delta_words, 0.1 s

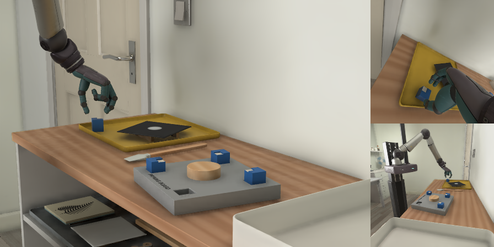R -258 350 1744, 0 100 0, 98 0 22, 42, tips 15 18 124, 24 75 125, 7 75 125, -10 41 66, -21 39 60. Base. Camera 419, 0 22 98, 100 0 0

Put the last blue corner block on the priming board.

R right 1 down 16 open 1t500500500i499500500m500500500r500500500l500500500
